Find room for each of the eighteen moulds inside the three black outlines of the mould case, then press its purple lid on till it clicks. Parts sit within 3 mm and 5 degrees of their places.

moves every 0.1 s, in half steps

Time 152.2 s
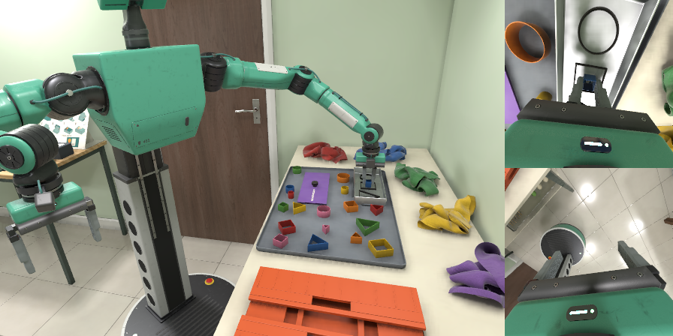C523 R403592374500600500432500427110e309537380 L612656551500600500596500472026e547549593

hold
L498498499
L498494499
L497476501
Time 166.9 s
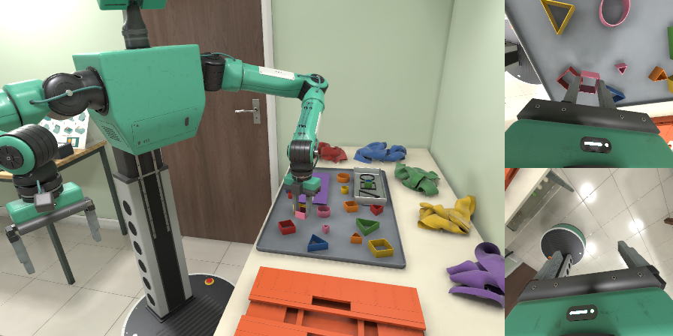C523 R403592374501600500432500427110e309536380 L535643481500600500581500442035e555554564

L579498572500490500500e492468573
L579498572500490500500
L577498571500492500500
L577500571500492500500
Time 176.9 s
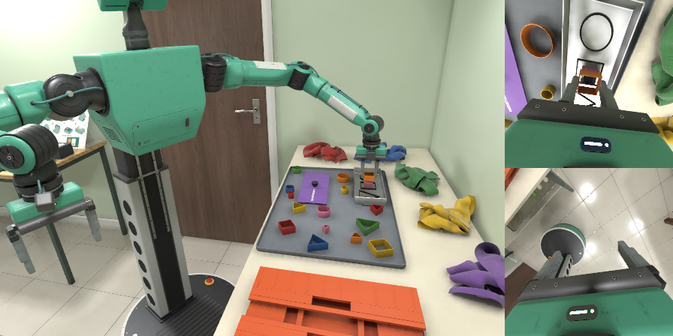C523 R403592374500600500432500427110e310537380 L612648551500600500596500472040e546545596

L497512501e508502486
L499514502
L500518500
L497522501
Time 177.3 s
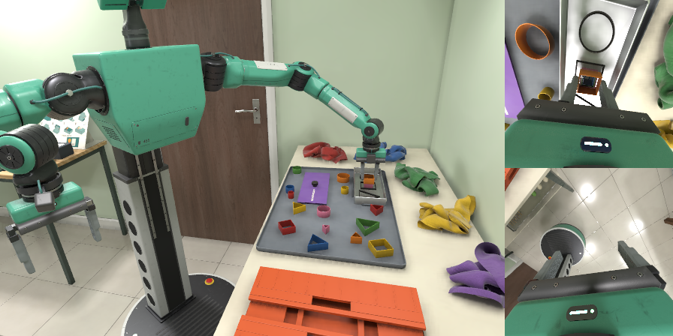C523 R403592374500600500432500427110e310537380 L612652551500600500596500472040e547546594

L497520501
L499516502
L499508502
L497504501
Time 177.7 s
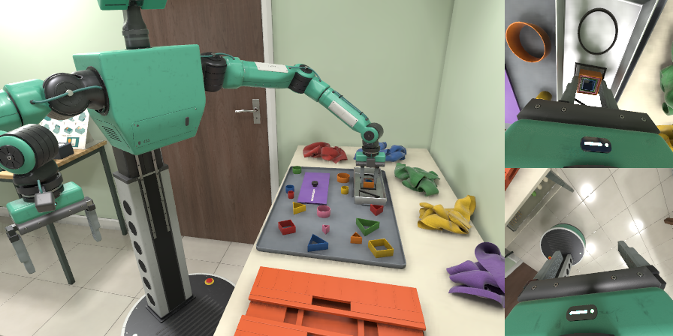C523 R403592374500600500432500427110e309537380 L612655551500600500596500472040e547547592

hold
hold
L498498499
hold
hold
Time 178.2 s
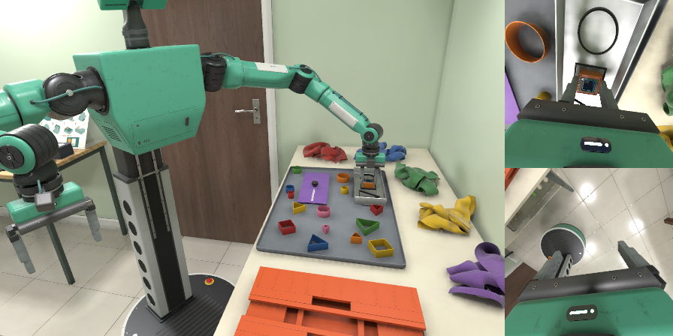C523 R403592374500600500432500427110e309537380 L612656551500600500596500472040e547548592

hold
L497498501500498500510
hold
L497498501500500500500
hold
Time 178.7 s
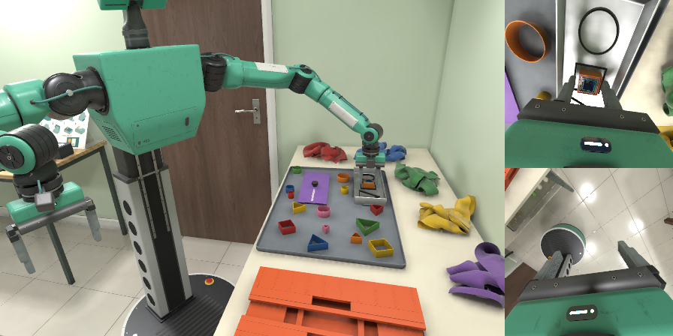C523 R403592374500600500432500427110e309537380 L612656551500600500596500473050e547548592

L499486502
L499466502
L486454492500498500500
L465458477500494500500
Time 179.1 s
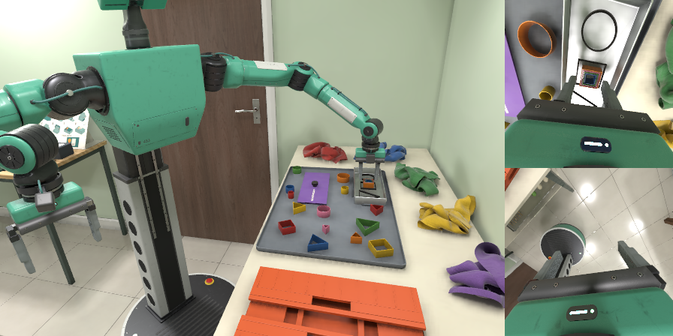C523 R403592374500600500432500427110e309537380 L611650550500600500597500474050e546545595

L441472457500490500509
L424486443500488500500
L412494435499488502500
L410498436499488502500e499496502
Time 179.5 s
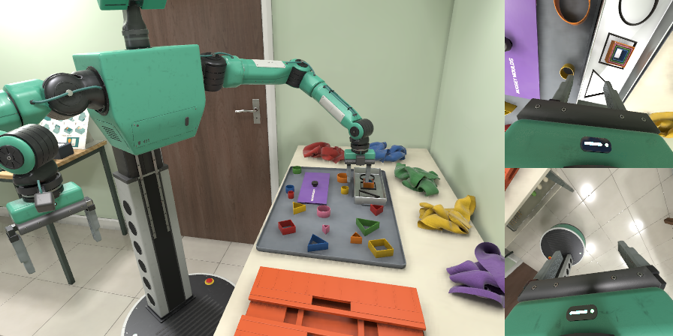C523 R403592374500600500432500427110e309537380 L595647538500600500598500482059e544543599

L410498436500488500500e502498496
L411498434500488500500e506502489
L411498434499488502500e508506486
L412498436499486502500e511508479
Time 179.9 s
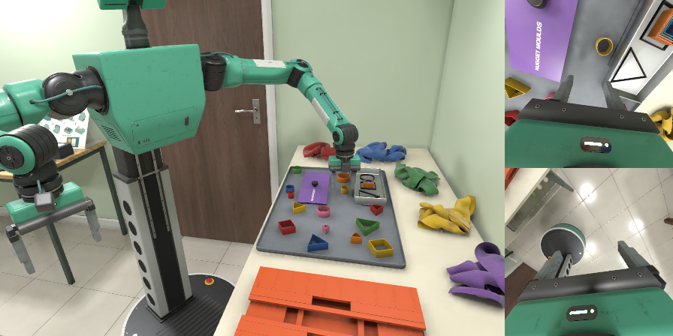C523 R403592374500600500432500427110e310537380 L577647524500600500600500491059e545543598

L410500436499486502500e513508475
L411500434500488500500
L412498435500488500500
L412498436499488502500
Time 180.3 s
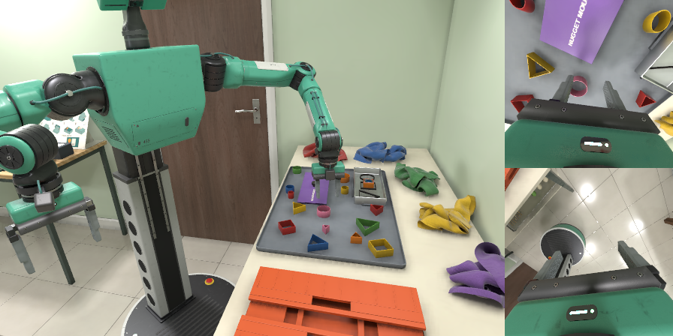C523 R403592374500600500432500427110e310537380 L558647510501600500600499501059e548545592

L412498436499488502500
L412498436500488500500
L412500436500486500500e518526437
L412500435499486502500e518524433
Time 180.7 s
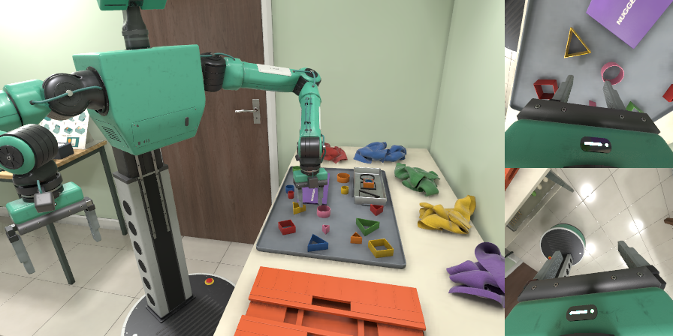C523 R403592374500600500432500427110e310537380 L540647496500600500599500510059e551551581

L416500437499488502500
L420500441500488500500
L430504449500488500500
L440510459500488500500
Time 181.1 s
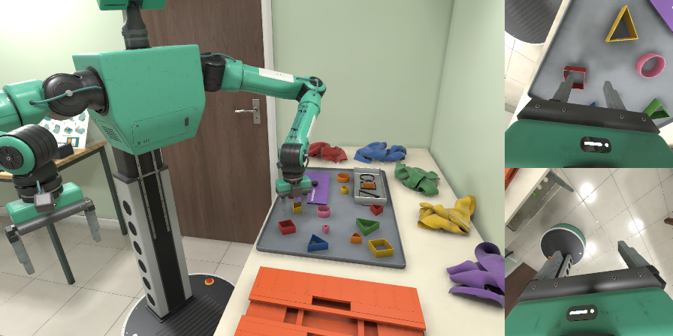C523 R403592374500600500432500427110e310537380 L524648484500600500598500519059e553557567

L456514472500488500500
L472514480499490502500
L485510490499494502500
hold
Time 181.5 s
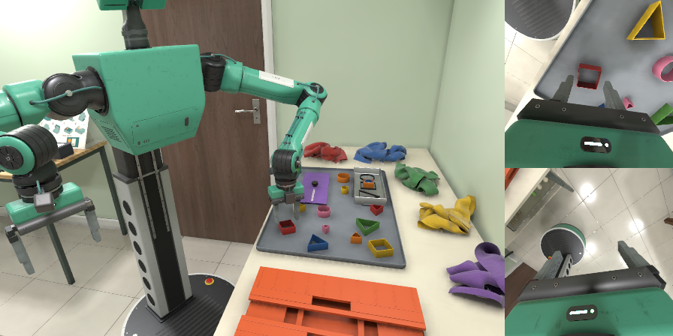C523 R403592374501600500432500427110e309537380 L519651480500600500597500525059e553562561

L497498501
hold
hold
L501518503
L499534502
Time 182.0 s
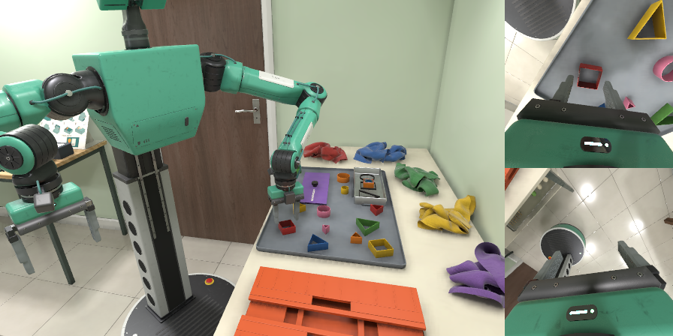C523 R403592374501600500432500427110e309537380 L519652480500600500597500525059e553563560

L498532504
L499518502
L499508502
hold
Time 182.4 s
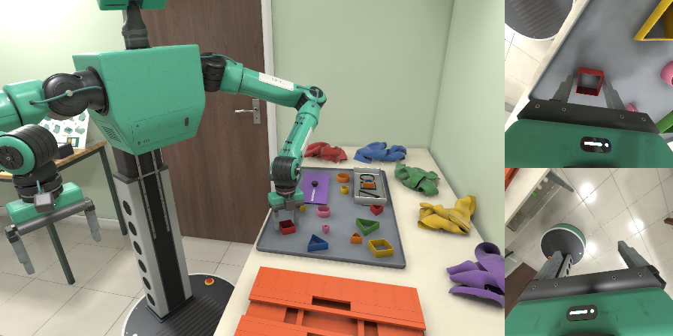C523 R403592374501600500432500427110e309537380 L519657480500600500597500525059e552565559

hold
L499498502500500500485
hold
hold
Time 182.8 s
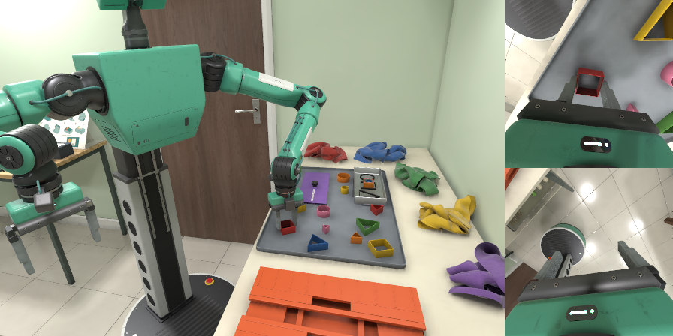C523 R403592374501600500432500427110e309537380 L519657480500600500597500525046e552565559

hold
L499494502
L499468502e507480499
L503440504
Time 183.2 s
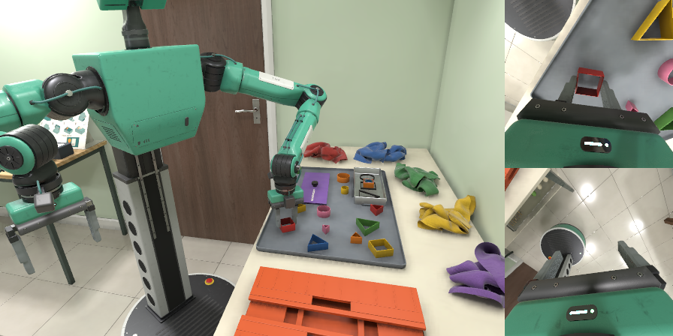C523 R403592374501600500432500427110e309537380 L519652480500600500597500525047e553564559

L517434516500504500500
L536446531500508500500
L560468548500510500500
L578486562500512500500
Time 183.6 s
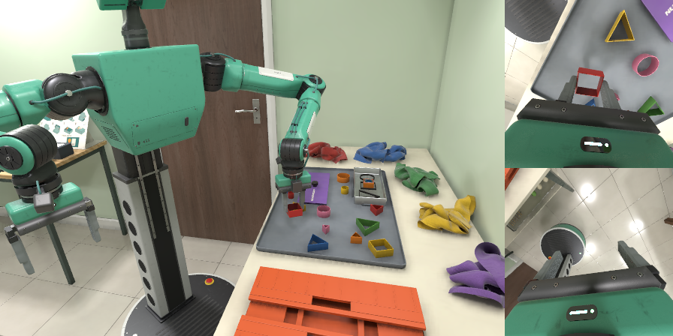C523 R403592374501600500432500427110e309537380 L528643487500600500598500519047e554556568

L587498570500512500500
L587500570500512500500e487464566
L588500568500512500500
L588498568501514498500
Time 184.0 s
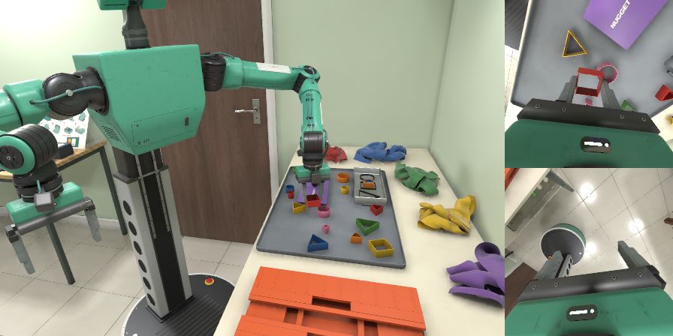C523 R403592374501600500432500427110e309537380 L547643501499600500599501510047e551548584

L588498568501514498500
L587498567498512499500
L587498567498512499500
L587500570501512498500
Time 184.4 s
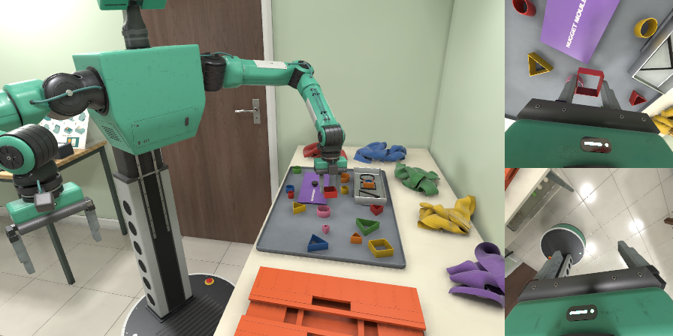C523 R403592374501600500432500427110e309537380 L565643515500600500600500500047e547544595

L586500569501512498500
L587498567500512500500
L587498567500514500500e496484512
L588498568501514498500e495490509
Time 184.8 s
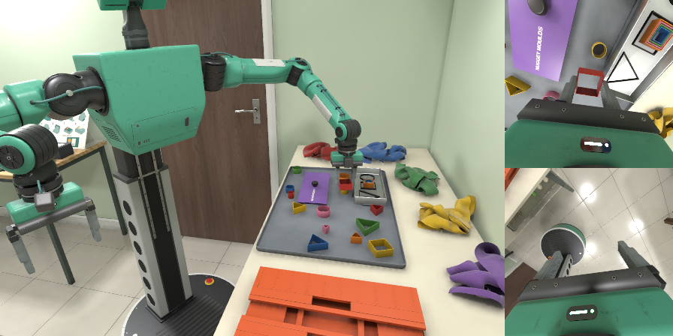C523 R403592374501600500432500427110e310537380 L584643530499600500600501491047e544541599

L588498568499512497500e497496505
L586500569500512500500
L584498563501512498500
L575502559501514498500
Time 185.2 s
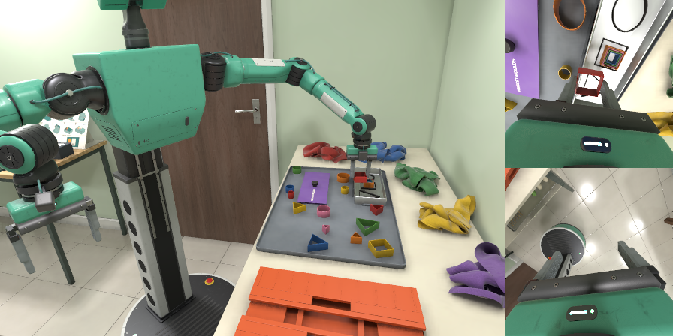C523 R403592374500600500432500427110e309537380 L602644543500600500598500482047e544541600

L562508549501514498500
L548510537500512500500
L531512526500510500500
L520510518499508497500
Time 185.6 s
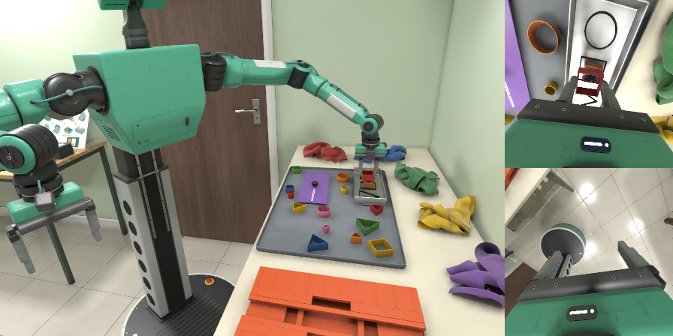C523 R403592374500600500432500427110e309537380 L611646551499600500596501474047e545543597

L510504507
L503500504
hold
hold
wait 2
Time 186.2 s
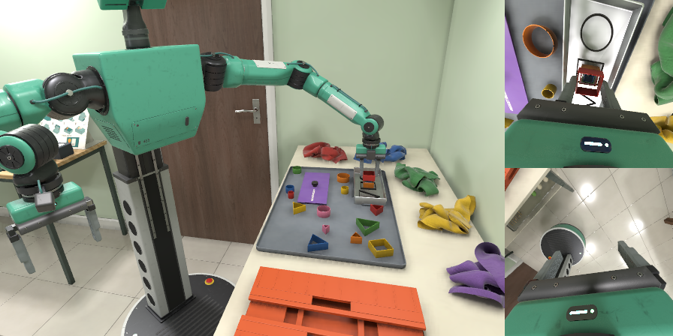C523 R403592374500600500432500427110e309537380 L612647551500600500596500473047e545544597

L498502499
L498504499
L498506499
L499508502
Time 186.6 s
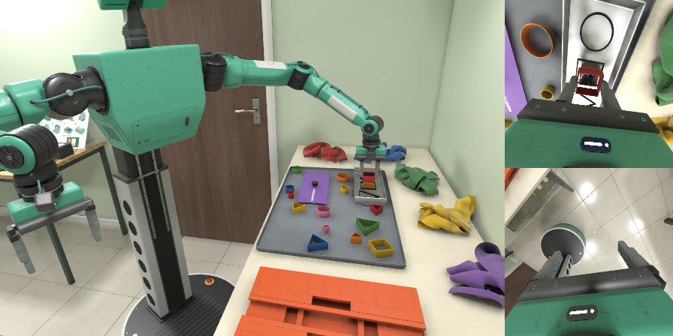C523 R403592374500600500432500427110e309537380 L612648551500600500596500473047e546544596

L499510502
L499514502
L498518499500500500500
L498522499
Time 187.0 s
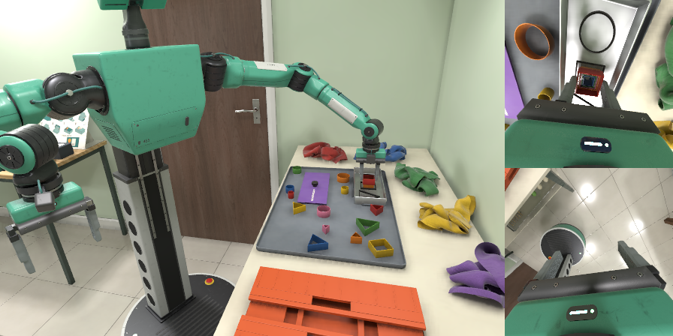C523 R403592374500600500432500427110e309537380 L612652551500600500596500473047e546546594

L498520499
L499516502
L499508502
L497504501
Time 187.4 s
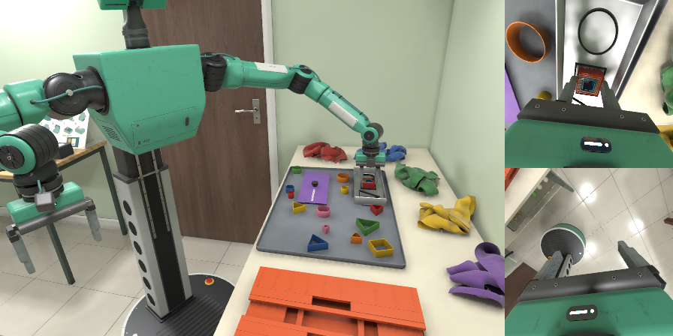C523 R403592374500600500432500427110e309537380 L612655551500600500596500473047e547548593

hold
hold
hold
L498498499500500500509
hold
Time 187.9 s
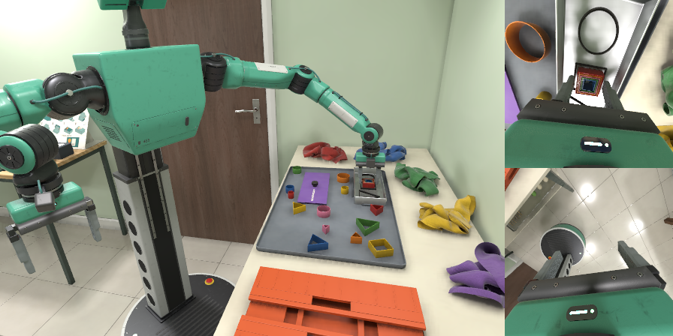C523 R403592374500600500432500427110e310537380 L612656551500600500596500473056e547548593

hold
hold
L499486502
L499466502e501480507
L493454487
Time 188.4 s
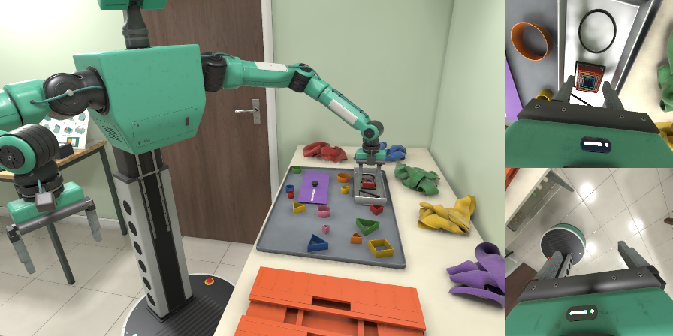C523 R403592374500600500432500427110e309537380 L612652551500600500596500473056e547546594

L486458458500496500500
L479474430500492500510
L476486405500490500500
L473496394500490500500
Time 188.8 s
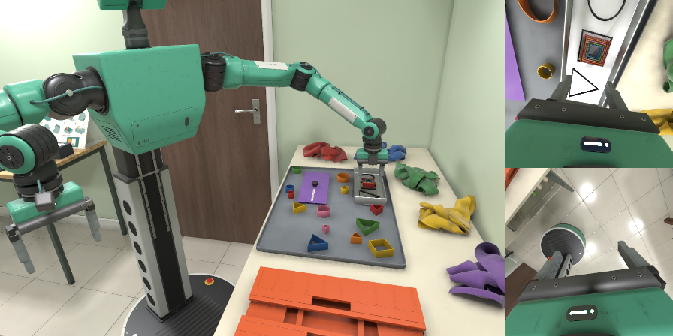C523 R403592374500600500432500427110e310537380 L608647535500600500598500478066e548545591

L471496389500490500500
L470496391500490500500e525510436
L471496394500490500500
L472498392500490500500
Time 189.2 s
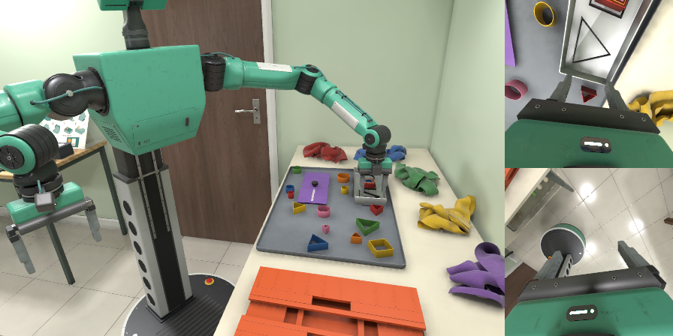C523 R403592374500600500432500427110e309537380 L603647512500600500599500485066e553547579

L472498392500490500500
L472498392500490500500
L471498394500490500500e514512419
L471498394500490500500e511512413
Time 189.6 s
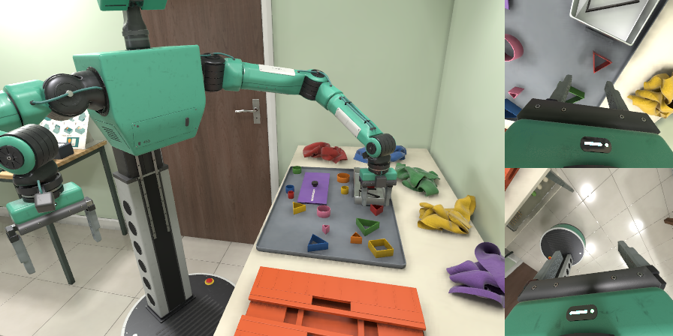C523 R403592374500600500432500427110e309537380 L597647489500600500600500493066e556550564

L472496392500490500500e506510412
L472498392498490499500e503514411
L472498392498490499500e497516408
L475496395500490500500e492516405
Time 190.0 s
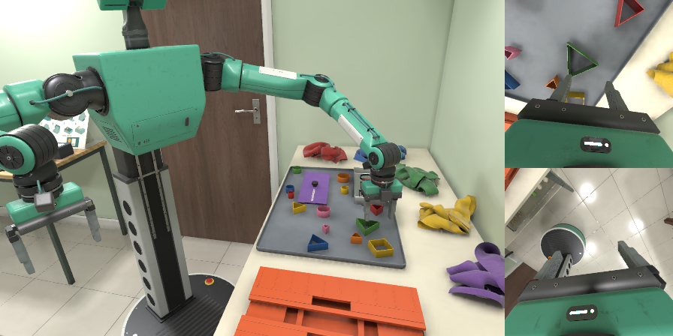C523 R403592374500600500432500427110e309536380 L591647466500600500600500500066e556553546

L473500402500490500500e488514407
L478504415498490499500
L481508431498490499500
L486512449500490500500
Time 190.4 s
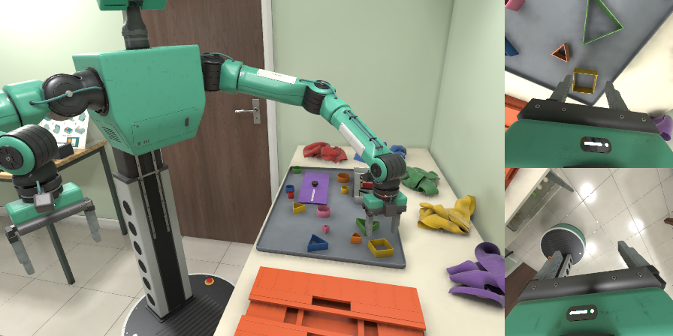C523 R403592374501600500432500427110e309536380 L587649449500600500600500508066e554556529

L491512466500492500500
L496508482
L497504496498498499500
hold
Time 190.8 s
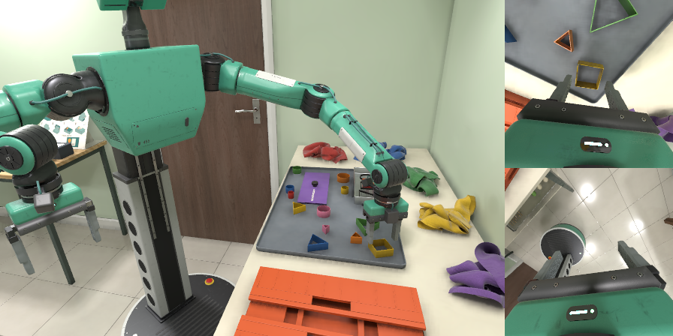C523 R403593374501600500432500427110e309536380 L586651445500600500599500511066e552558524

hold
L499498502
L499510502
L498528504
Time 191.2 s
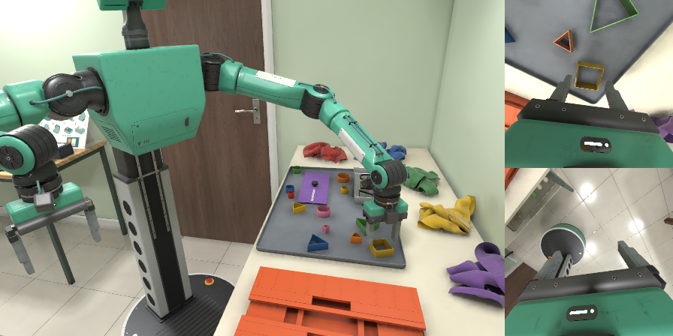C523 R403592374501600500432500427110e309536380 L586652445500600500599500511066e552558524

L497536505
L498526504
L498514504
hold
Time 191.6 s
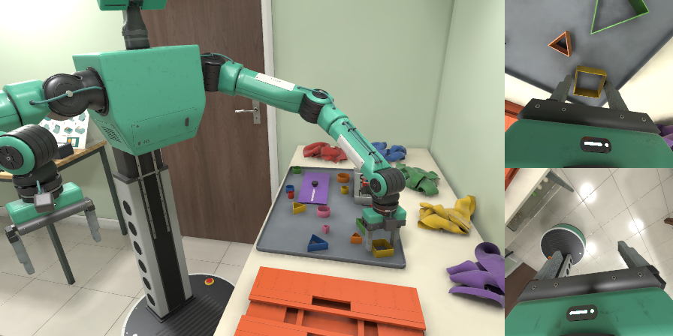C523 R403592374501600500432500427110e309536380 L586657445500600500599500511066e550562522

hold
L501498503500500500485
L501498503
hold
hold
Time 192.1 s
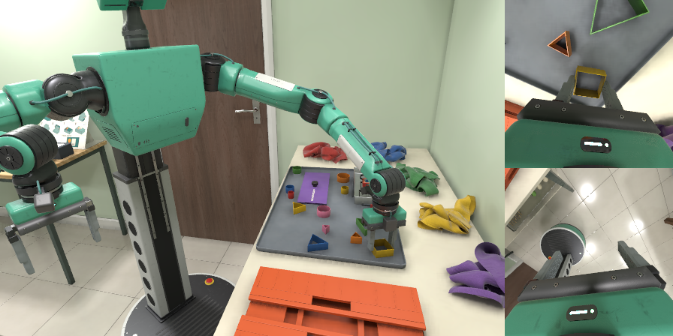C523 R403592374501600500432500427110e309536380 L586657445500600500599500511053e550562522

L499492502
L498466504
L499440506e515464515
L504432522500504500500e520460527
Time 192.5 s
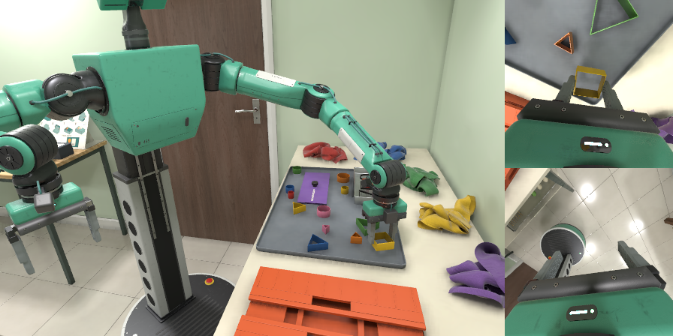C523 R403592374501600500432500427110e309536380 L586649446500600500599500511053e552558525

L508442541500506500500e519466544
L515466569499508502500e518478564
L521484591499508502500e516484577
L524498604500510500500
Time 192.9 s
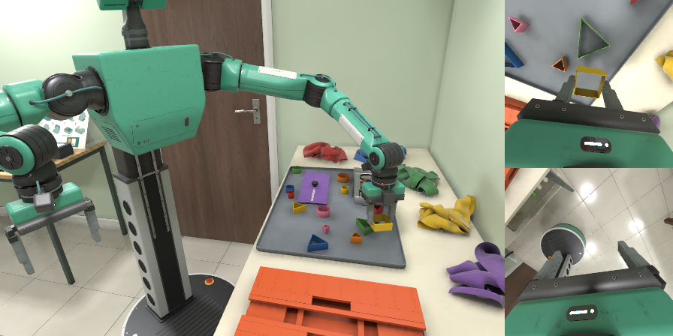C523 R403593374501600500432500427110e309536380 L590643461500600500600500505053e556552538

L524500604500510500500
L525498602500508500500
L525498602502508501500
L523500601502510501500e495486572
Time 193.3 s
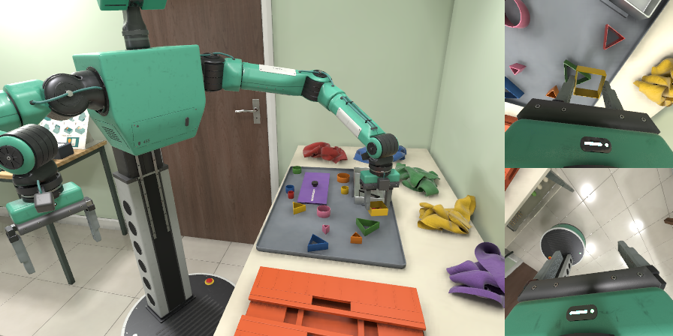C523 R403592374501600500432500427110e309536380 L595643482500600500600500498053e557550556

L523500601500510500500e494486570
L525498602500508500500e490488569
L522498603499508502500e487490566
L523498601500510500500e484490564
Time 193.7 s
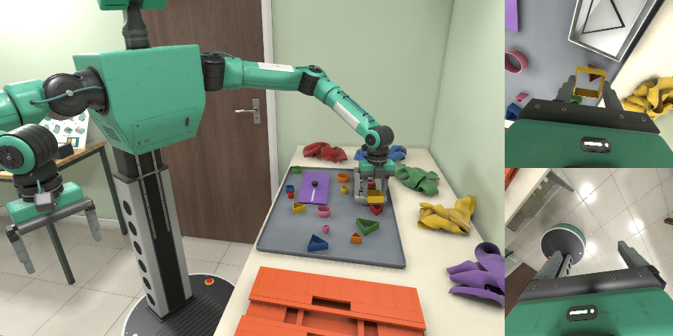C523 R403592374501600500432500427110e309536380 L600643503500600500600500491053e555547572

L525500602500510500500e484490559
L523500601500510500500e484490555
L525498602500508500500
L523498601500508500500
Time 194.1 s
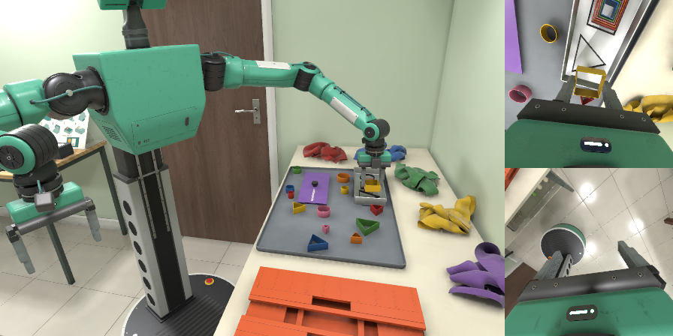C523 R403592374501600500432500427110e309536380 L606643524500600500599500484053e551545585

L523500601500508500500
L521500595500510500500
L521502588501510498500
L517508573501510498500
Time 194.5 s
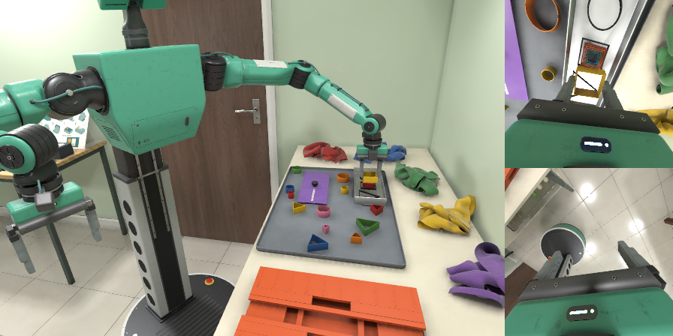C523 R403592374500600500432500427110e309537380 L610644543500600500597500478053e547543594

L513512557500508500500
L509512539500506500500
L505510525500506500500
L502504513
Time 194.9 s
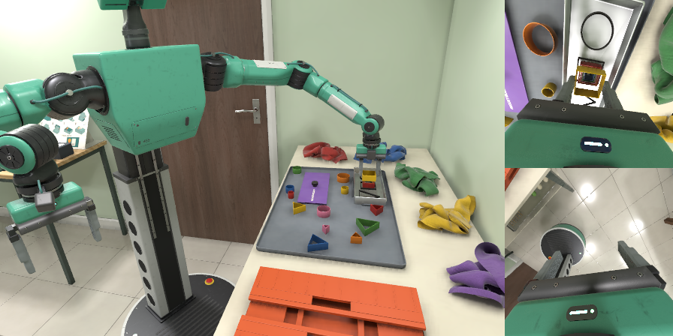C523 R403592374500600500432500427110e309537380 L612647551500600500596500473053e546544596

hold
L497498501
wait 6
L496500498
L497504496
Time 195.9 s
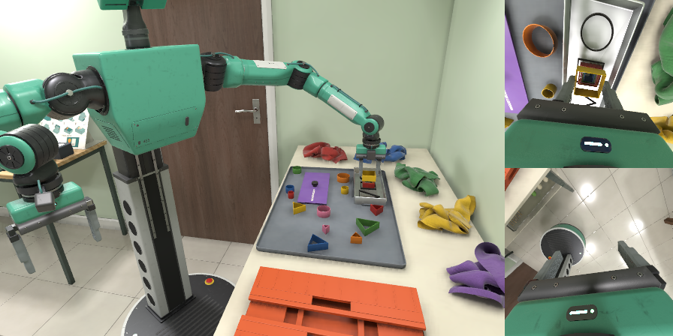C523 R403592374500600500432500427110e310537380 L612647551500600500596500473053e546544596

L498508499
L499510502
L499512502
L498516499
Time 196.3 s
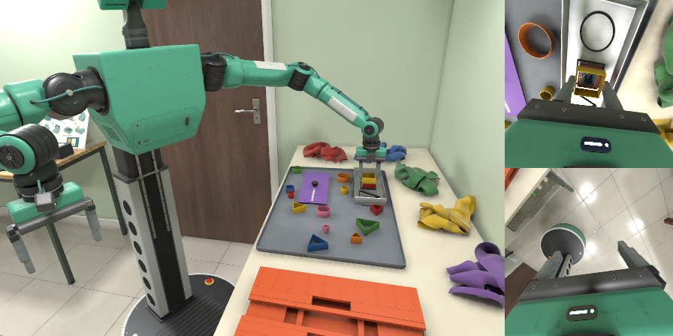C523 R403592374500600500432500427110e309537380 L612650551500600500596500473053e546545595

L498520499e505504487
L498522499
L499518502
L498516504
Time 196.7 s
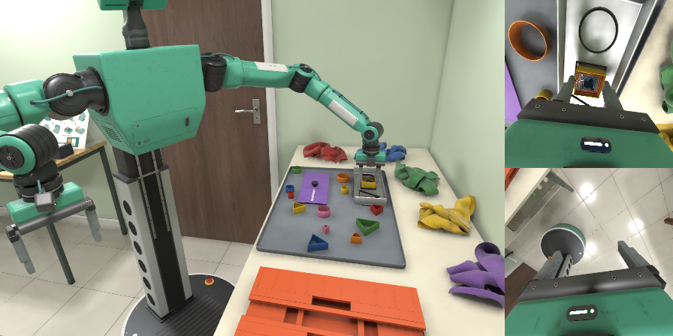C523 R403592374500600500432500427110e309537380 L612655551500600500596500473053e547547593

L497508501
L498504499
hold
hold
hold
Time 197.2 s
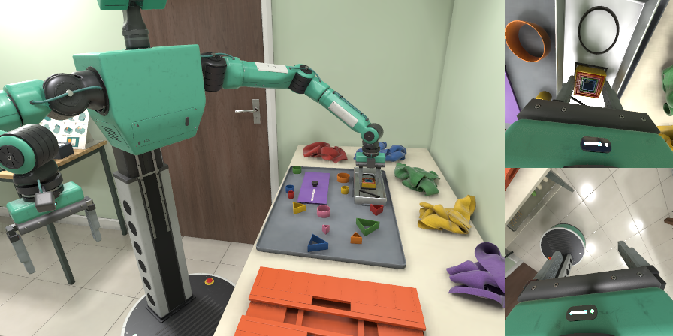C523 R403592374500600500432500427110e309537380 L612656551500600500596500473053e547548592

L497498501500500500510
hold
hold
hold
L497486501
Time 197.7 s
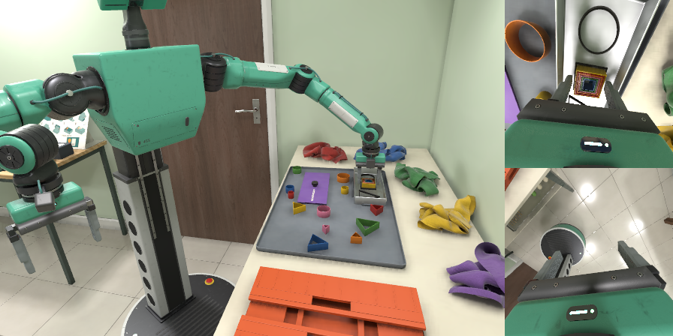C523 R403592374500600500432500427110e309537380 L612656551500600500596500473063e547548592

L497466501
L483454498
L457456495
L428470491500500500474
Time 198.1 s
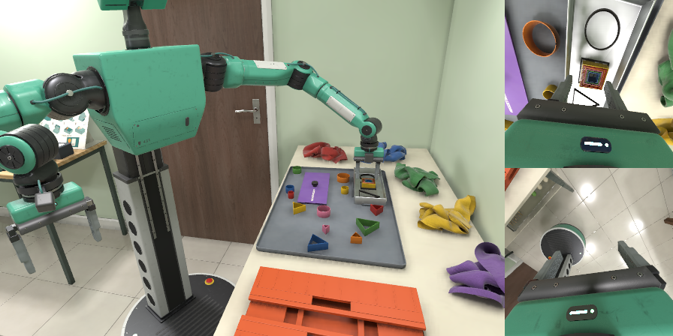C523 R403592374500600500432500427110e309537380 L608649550500600500596500473063e545543598

L405486487
L390496484
L387500482
L389500483
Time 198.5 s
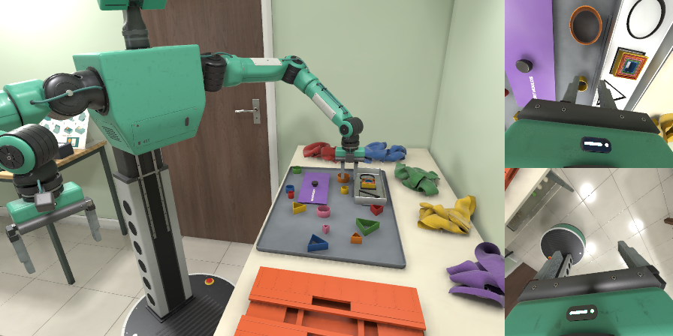C523 R403592374500600500432500427110e310537380 L588647547500600500596500473037e539539607

L386500484
L388498485
L389498483
L389500483
